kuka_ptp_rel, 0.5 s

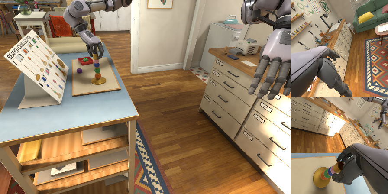R joints 23 18 63 52 -97 -106, 456 -334 177, 1 -1 -100, -15 99 -1, 38, tips 15 21 124, 23 73 125, 5 73 125, -11 40 66, -27 37 59. L joints 22 22 85 23 -70 -2, 593 424 332, 0 0 -100, -100 0 0, 96, tips 15 12 123, 26 -105 124, 5 -106 125, -16 -106 122, -40 -102 103. Torso joints 786. Base. Camera 1092 346 542, -72 -38 -58, -51 86 6

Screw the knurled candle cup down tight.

R: PTP_REL {A1 16.47, A2 -9.23, A3 -29.15, A4 -29.99, A5 -7.75, A6 -48.35}
R: GRIP(38.1)
L: PTP_REL {A1 -0.09, A2 -0.04, A3 0.08, A4 -0.03, A5 -0.01, A6 0.05}
